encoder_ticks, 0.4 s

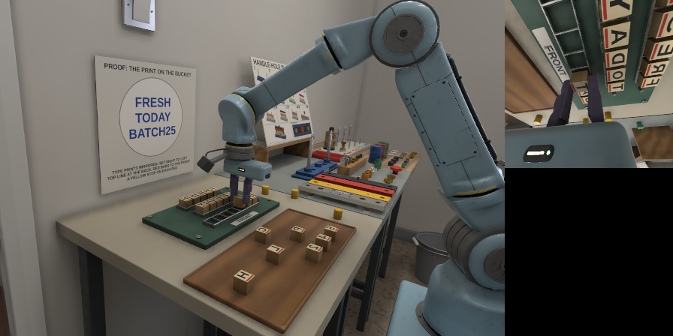R joints -21 26 -13 99 -11 65 79, 544 104 49, 0 0 -100, 100 -1 0, 23. Torso joints 332. Camera 170 663 291, 50 -83 -25, -84 -53 8
1805,2340,1904,3180,1921,2791,2943,23,332

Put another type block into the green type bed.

1806,2350,1905,3191,1934,2765,2948,20,332
